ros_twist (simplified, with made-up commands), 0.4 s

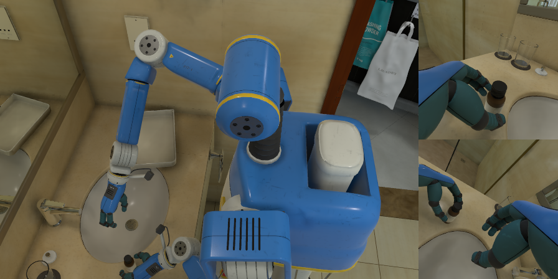R 471 7 158, 0 0 -100, 40 92 0, 44, tips 15 17 125, 24 76 126, 6 76 126. L 420 118 48, 67 -34 -66, -42 -91 3, 49, tips 15 -14 124, 21 -79 125, 4 -79 126. Base. Camera 106 561 1274, 8 -63 -78, -99 -12 0

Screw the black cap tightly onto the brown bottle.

right_twist: {linear: {x: -0.075, y: 0.163, z: -0.055}, angular: {x: -0.01, y: 0.00, z: 0.20}}
right_gripper: {position: 0.044}
right_thumb: {thumb_x: 0.000, thumb_y: 0.000, thumb_z: 0.000}
right_index: {index_x: 0.000, index_y: 0.000, index_z: 0.000}
right_middle: {middle_x: 0.000, middle_y: 0.000, middle_z: 0.000}
left_twist: {linear: {x: -0.001, y: -0.002, z: 0.002}, angular: {x: -0.28, y: -0.72, z: 0.04}}
left_gripper: {position: 0.049}
left_thumb: {thumb_x: 0.000, thumb_y: 0.000, thumb_z: 0.000}
left_index: {index_x: 0.000, index_y: 0.000, index_z: 0.000}
left_middle: {middle_x: 0.000, middle_y: 0.000, middle_z: 0.000}
cmd_vel: {linear: {x: 0.000, y: 0.000}, angular: {z: 0.000}}
